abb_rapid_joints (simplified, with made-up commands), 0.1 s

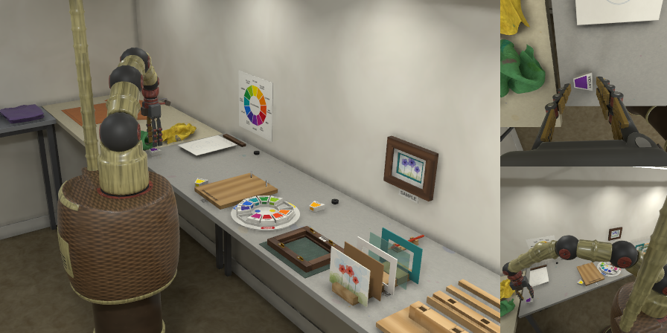R joints -66 59 16 45 0 60 -124, 354 739 890, 0 0 -100, 18 -98 0, 56. Torso joints 277. Base. Camera -385 -1808 1846, 40 83 -38, 90 -44 0
MoveAbsJ [-66.4,58.7,16.1,44.9,-0.1,59.9,-123.7], v10, fine, tool0;
g_MoveTo 56.1;
Set_torso [277.4];
Set_base [0.0,0.0,0.0];

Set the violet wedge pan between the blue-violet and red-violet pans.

MoveAbsJ [-66.5,59.2,16.1,44.5,-0.3,59.2,-124.5], v50, fine, tool0;
Set_base [0.2,-0.1,0.0];
